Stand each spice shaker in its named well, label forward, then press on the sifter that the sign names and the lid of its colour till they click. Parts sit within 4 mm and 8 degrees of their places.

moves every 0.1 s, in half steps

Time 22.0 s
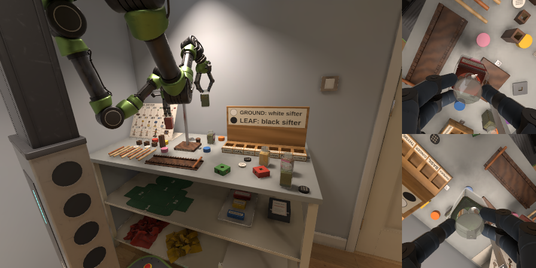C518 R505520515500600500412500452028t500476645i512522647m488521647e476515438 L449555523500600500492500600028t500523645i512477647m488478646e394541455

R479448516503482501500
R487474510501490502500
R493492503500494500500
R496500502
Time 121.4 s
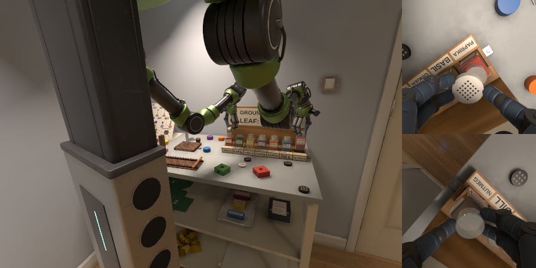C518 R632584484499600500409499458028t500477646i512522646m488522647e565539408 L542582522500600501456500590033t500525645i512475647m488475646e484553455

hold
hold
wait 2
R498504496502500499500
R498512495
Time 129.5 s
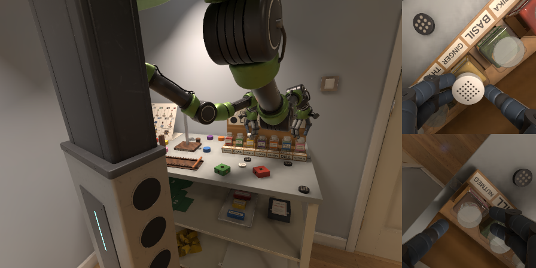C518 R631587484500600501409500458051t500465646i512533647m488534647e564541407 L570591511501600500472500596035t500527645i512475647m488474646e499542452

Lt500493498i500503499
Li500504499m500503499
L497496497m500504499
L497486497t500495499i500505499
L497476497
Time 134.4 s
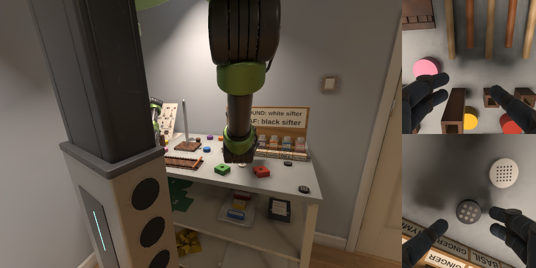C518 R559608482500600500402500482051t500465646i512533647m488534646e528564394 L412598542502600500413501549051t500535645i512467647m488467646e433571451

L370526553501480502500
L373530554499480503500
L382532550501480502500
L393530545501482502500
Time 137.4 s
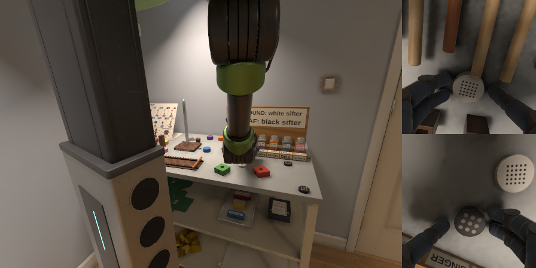C518 R559616482500600500402500482048t500467646i512531647m488532647e528564394 L377616558500600500405500531047t500533645i512469647m488468646e419560469

R501504497t500505500i500495500m500495500 Lt500495500i500505500m500505500
Rt500505500i500495500m500495500 L501502497i500505500m500505500
Rt500505500m500495500 Lt500496500i500505500
Rt500505500i500495500m500495500 Lt500496500i500505500m500505500
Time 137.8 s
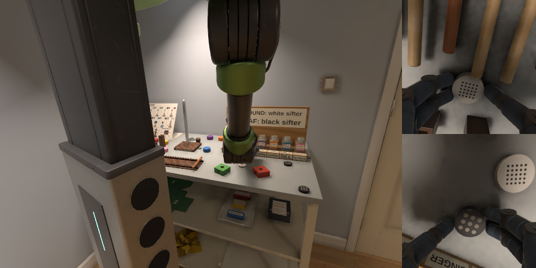C518 R559616482500600500402500482037t500473646i512527647m488528647e528564394 L377616558500600500405500531037t500527645i512473647m488474646e419560469

Rt500505500i500495500m500495500 Lt500501500i500505500m500499500
Rt500501500m500495500 Lt500501500i500505500
Rt500503499i500498500m500498500 Lt500499500i500501500m500501500
R500500496t500507498i500496499m500497499 L499496498t500494499i500503499m500504499
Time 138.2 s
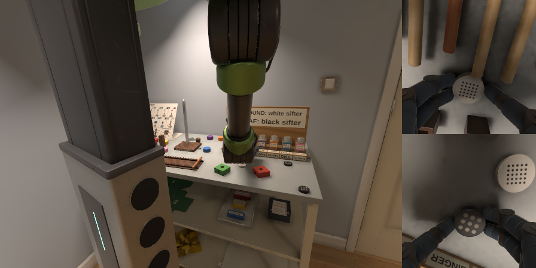C518 R559616482500600500402500482034t500474646i512525647m488525647e528564394 L378616558500600500405500531036t500527645i512475647m488474647e419559469

R500488496 L499484498500500500500t500493498m500505499
R500470496t500507498i500496499m500496499 L499466498i500504499
R501446497i500495499 L498444496t500495499m500505499
R500444496 L500442496
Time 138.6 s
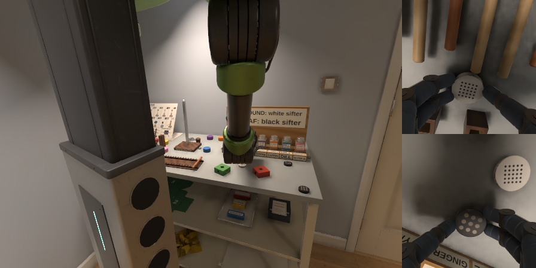C518 R559613482500600500402500482033t500475645i512526647m488526647e528564394 L377613558500600500405500531033t500525645i512475646m488475646e419560469

R501460497 L500460496
hold
hold
R499498498
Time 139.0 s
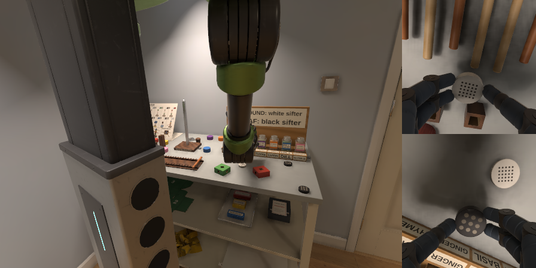C518 R559608482501600500402500482033t500476645i512526647m488526647e528564394 L377608558500600500405500531033t500525645i512475646m488475646e419559469

L501496497
R502496495 L504494494
R516484491500498500500 L518488487500504500500
R536470486500496500500 L540482478500508500500
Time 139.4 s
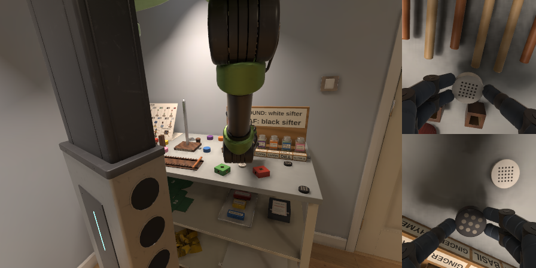C518 R560607482501600500402501482033t500476645i512526647m488526647e528564394 L378607557500600500405500531033t500525645i512475646m488475646e419560469

R562456477500492500500 L566474466502512499500
R587448470501490502500 L588468457502516499500
R607444466501486502500 L604464449502518499500
R619440467500484500500 L615462444500520500500
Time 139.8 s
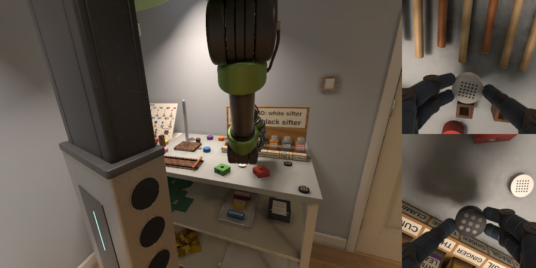C518 R572600478500600500403500477033t500476645i512526647m488526647e533564393 L391603551500600501408500539033t500525645i512475646m488475646e425565461

R624438480500482500500 L621464442500522500500
R625438497500482500500 L623468441500522500500
R623438520502484499500 L625472440499522498500
R618438540502484499500 L625476442499522498500
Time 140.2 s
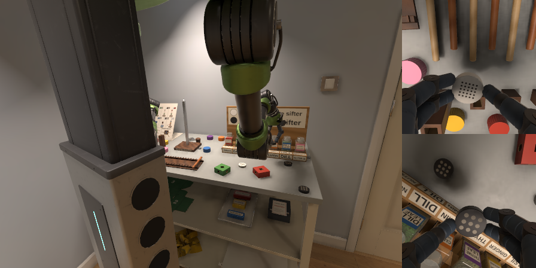C518 R593590477499600500406499467033t500476645i512526647m488526647e542560396 L411597542500600501413499550033t500525645i512475646m488475646e432570451

R615440556502484499500 L628478443499522498500
R607444564500484500500 L628480443502522499500
R587458558502486499500 L629480445502522499500
R563476544502490499500 L628480448502522499500
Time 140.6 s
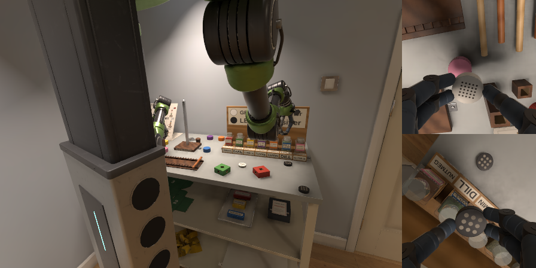C518 R609582486499600500408499460033t500476645i512526647m488526647e554547407 L430594534500600502420499559033t500525645i512475646m488475646e438573443

R537496525 L629480450499522498500
R521508513 L630482453499522498500
R509512505 L632482457500522500500
R503512503 L633484461500522500500
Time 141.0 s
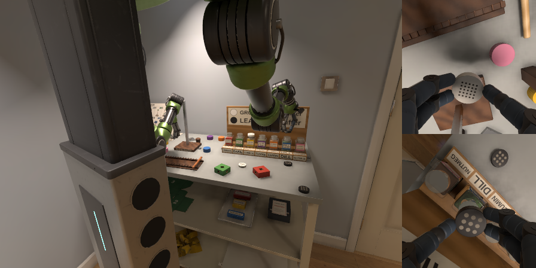C518 R616581491499600500410500457033t500476645i512526647m488526647e557542410 L451592526500600502428499569033t500525645i512475646m488475646e442574438

R502508499 L636484466500522500500
L636484470499522498500
L637484479499522498500
L636484486497524499500
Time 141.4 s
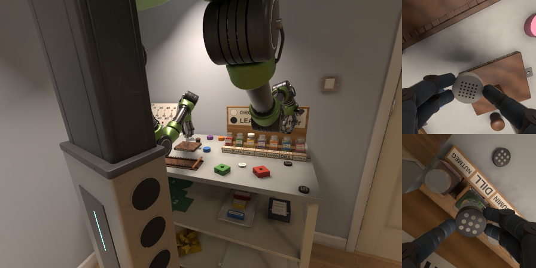C518 R616582491500600500410500457033t500476645i512526647m488526647e557542410 L477589521500600502438498579033t500525645i512475646m488475646e448573440

R497498499500498500500 L637482494498524501500
L637484498498524501500
L639484502499524498500
L638484505499524498500
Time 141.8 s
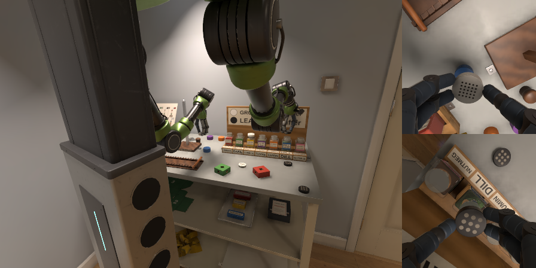C518 R616582491500600500410500456033t500476645i512526647m488526647e557542410 L500587521499600501450499586033t500525645i512475646m488475646e459569445

L637484509499524498500
L636484510499524498500
L628484511499522498500
L616484510499520498500
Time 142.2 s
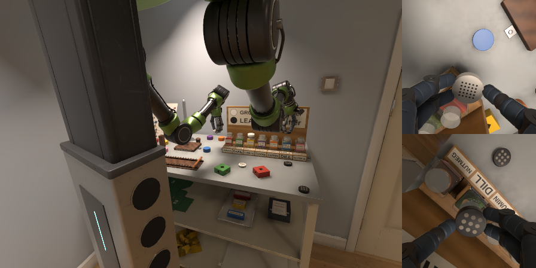C518 R616582491500600500410500456033t500476645i512526647m488526647e557542410 L522584522500600500462500593033t500525645i512475646m488475646e471563451

L598486509499516498500
L581488506499514498500
L560492506500510500500
L543494503500508500500
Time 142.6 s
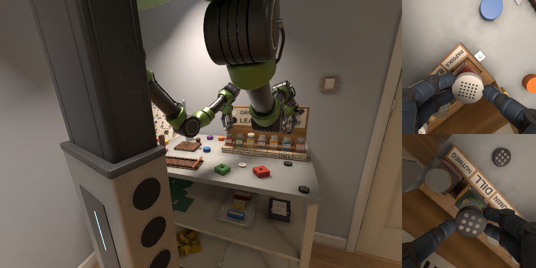C518 R616582491500600500410500456033t500476645i512526647m488526647e557542410 L537582524500600500470500595033t500525645i512475646m488475646e480556455

Rt500505499i500494498m500495498 L525496502
L511496500
hold
hold
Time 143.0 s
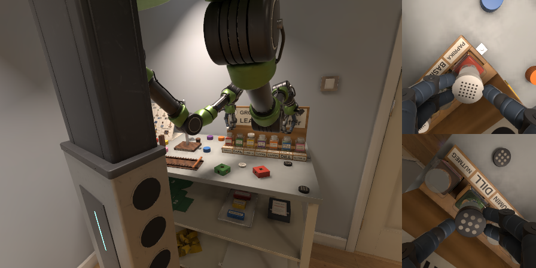C518 R616582491500600500410500456033t500475646i512525646m488525646e557542410 L541582524500600500472500596033t500525645i512475646m488475646e482554456

hold
hold
L496498500
hold
hold
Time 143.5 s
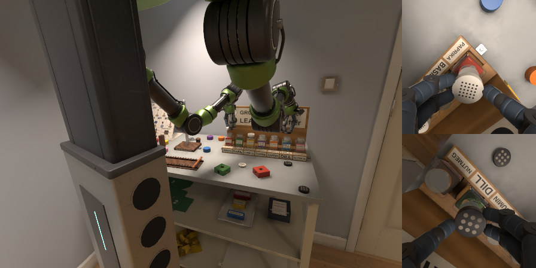C518 R616582491500600500410500456033t500475646i512525646m488525646e557542410 L540582524500600500472500596033t500525645i512475646m488475646e482555456

hold
hold
R498512496 L497514499
R498524496 L497528499
R498532496 L497536499
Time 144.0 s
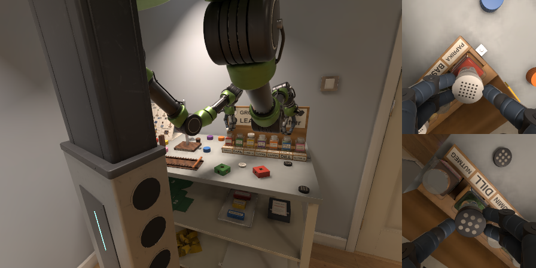C518 R616584491500600500410500456033t500475646i512525646m488525646e557543409 L540584524500600500472500596033t500525645i512475646m488475646e482555455

R499528498501500497500 L497532499
R499524498 L499526498
R499522498 L499522498
R499516498 L499514498
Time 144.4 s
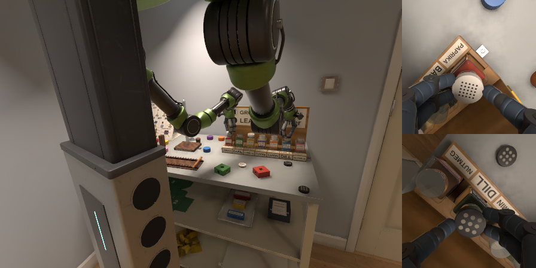C518 R616589491500600501410501456033t500475646i512525646m488525646e556544409 L540589525500600500472500596033t500525645i512475646m488475646e481556455

hold
hold
hold
Rt500504499i500496499m500497500 L497502499498500501500t500497499i500503499m500504499
R499500498499500503500t500501500i500499500m500499500 Lt500499500i500501500m500501500
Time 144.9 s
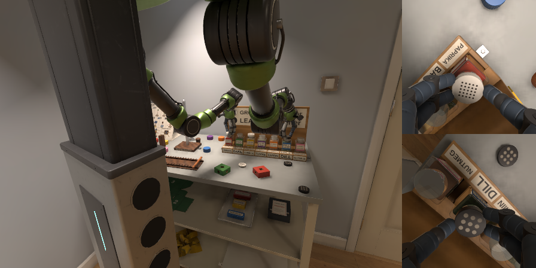C518 R616590491501600501410501456033t500475646i512525646m488525646e556544409 L540590525500600500472500596033t500525645i512475646m488475646e480556454

Rt500499500i500501500m500501500 Lt500501500i500499500m500499500
R499498498t500498500i500502500m500502500 L499498498t500502500i500497500m500498500
R497482497t500497500i500503500m500503500 L499482498t500503500i500496500m500496500
R491468495t500496500i500504500m500504500 L501466493t500504500i500495500m500495500
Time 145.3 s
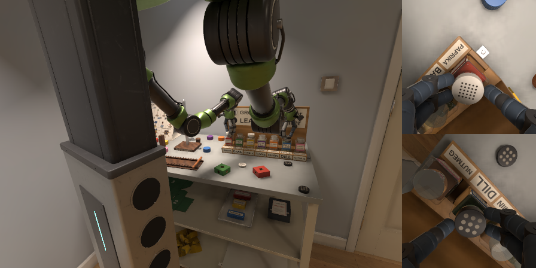C518 R616590491499600500410500456036t500473646i512527646m488527646e557543409 L540590525499600499472501596037t500527645i512473646m488473647e481556455

R468468481t500494500i500504500m500504500 L508466468502500499500t500505500
R446482472t500496500 L513482442
R448500473 L512500444
R469512483 L508512464
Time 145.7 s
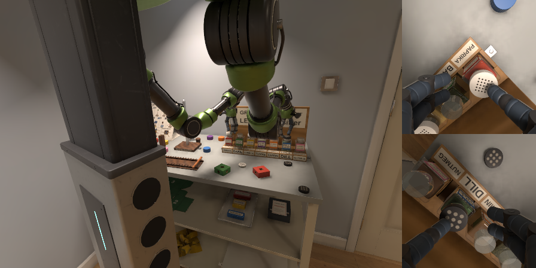C518 R610586488500600500410500456046t500468646i512531646m488531646e553549406 L542586518500600500472500596046t500532645i512469646m488469647e481557452

R489526494 L503526488
R497538499 L501538497
R497546499498500501500t500499500 L500546500
R497556497 L499554498t500501501
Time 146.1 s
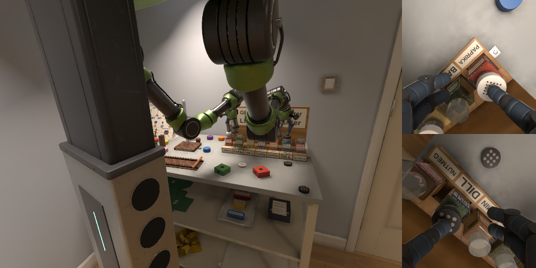C518 R609588487502600502410502456045t500469645i512531646m488531646e552549405 L542588517500600502472498596046t500532644i512469646m488469647e481558451

R497556499t500498501 L499554498t500501502
R497550499 L501548497t500502503
R497530499 L502530499
R497510499t500497503 L500510500t500502504
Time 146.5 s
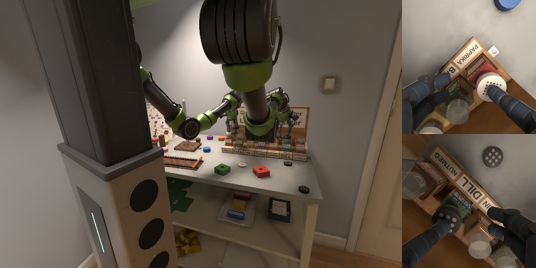C518 R609588487504600503410505456045t500468643i512531646m488531646e551550405 L542588516500600505472495596046t500532644i512469646m488469647e481558450

R499494498 L501494502
R505482502t500498503 L498484505t500502503
R528482514 L490484531
R552488523t500497502 L480490555
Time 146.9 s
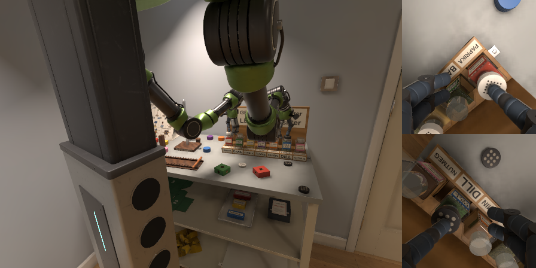C518 R610587488501600500410501456047t500467646i512531646m488531646e552549406 L543587518499600501472499596047t500533647i512469646m488469647e481557451

R548498518 L479498551t500500499
R526508510t500501499 L487508530
R507518501 L494520507t500499498
R499524498t500508498i500496500m500496500 L497524499t500493499i500504500m500504500
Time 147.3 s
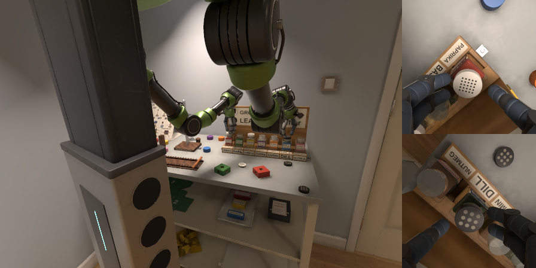C518 R616588491499600500410499456047t500467646i512531646m488531646e557543409 L540588525500600499472501596047t500533646i512469646m488469647e481556455

R499522498i500495500 L497522499t500494499i500505500m500505500
Rm500496500 L499514498t500495500m500505500
Rt500505500i500495500m500496500 Lt500495500i500505500m500505500
Rt500505500i500496500m500496500 L499502498t500495500i500505500m500505500
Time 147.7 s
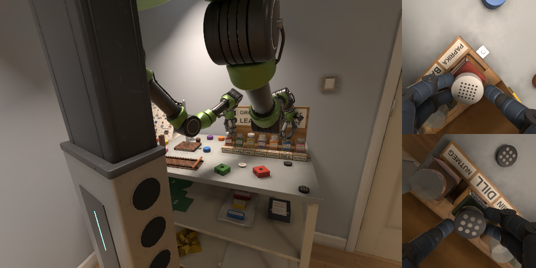C518 R616591491499600500410499456036t500473645i512526646m488527646e556543409 L540591525500600499472501596036t500527646i512474646m488474647e480556454

Rt500499500i500495500m500496500 Lt500498500i500505500m500505500
Rt500501500i500499500m500499500 Lt500497499i500501499m500502499
Rt500505498i500497499m500498499 Lt500494498i500503499m500504499
R499500498t500508498m500498499 Lm500503499
Ri500496499m500497499 Lt500494498i500505499m500504499
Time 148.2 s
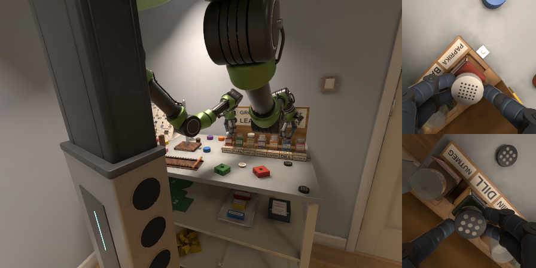C518 R616591491500600500410500456033t500475645i512525647m488526646e556544409 L540591525500600499472501596033t500525645i512475646m488475647e480556454

R499496498t500506499 L497496499m500505499
R498486496t500505499 L497486499
R497476497 L497476499
R497476499i500495499 L499476498
hold
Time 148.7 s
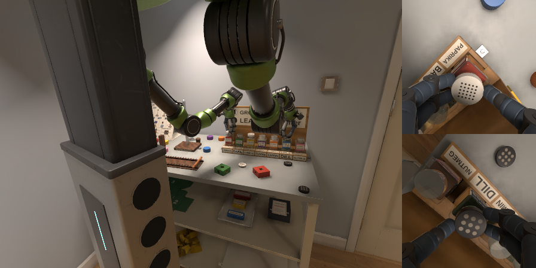C518 R616589491499600500410499456033t500475645i512525647m488526646e556543409 L540589525500600499472501596033t500525645i512475646m488475647e481556455

R499490498 L498490496
L499494498
hold
hold
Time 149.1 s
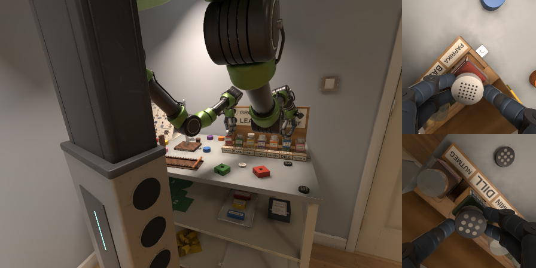C518 R616588491500600500410500456033t500475645i512525647m488526646e557543409 L540588525500600499472500596033t500525645i512475646m488475647e481556455

hold
R499508498 L499510498
R499520498t500504499i500496499 L499520498t500496499i500503499m500504499
R498520496t500501500i500499500m500499500 L499522498t500499500i500501500m500501500
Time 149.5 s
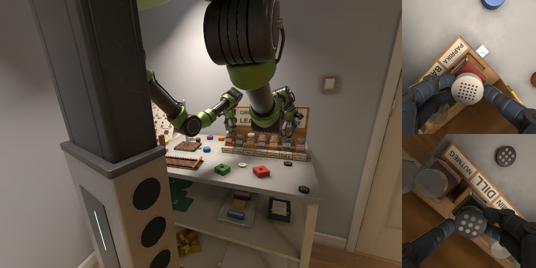C518 R616590491500600500410500456033t500475645i512525647m488526646e557543409 L540590525500600499472500596033t500525645i512475646m488475647e481556455

R498512496t500499500i500501500m500501500 L499514498t500501500i500499500m500499500
R498504496t500498500i500502500m500502500 Lt500502500i500498500m500498500
R499496498t500497500i500504500m500504500 L498496496t500503500i500496500m500496500
R499476498t500496500i500505500m500505500 L499476498t500504500i500495500m500495500
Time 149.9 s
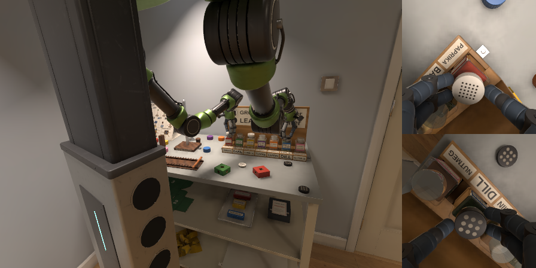C518 R616591491500600500410500456038t500473645i512528647m488528646e556544409 L540591525500600499472500596038t500527645i512473647m488473647e480556454

R497454497t500495500 L496454500t500505500
R490446491m500502500 L482446508500498500500
R478454481t500496500i500503500m500503500 L461448520500496500500t500504500i500497500m500497500
R466474467t500497500 L438450534500492500500t500507500i500494500m500494500
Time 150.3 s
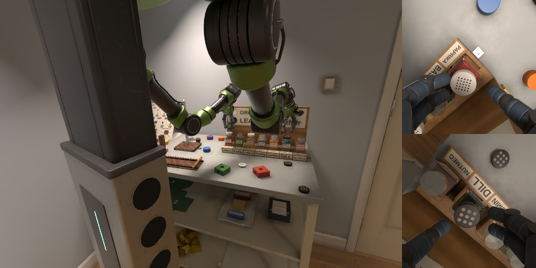C518 R615583490500600500410500456047t500467645i512532647m488532646e556544409 L537583527500600499471500596048t500533645i512468647m488468647e481555456

R452490456 L423446547499490498500t500506500
R435510441 L409440562497488499500
R420524428 L403436572497486499500
R408534416 L400436580496486502500
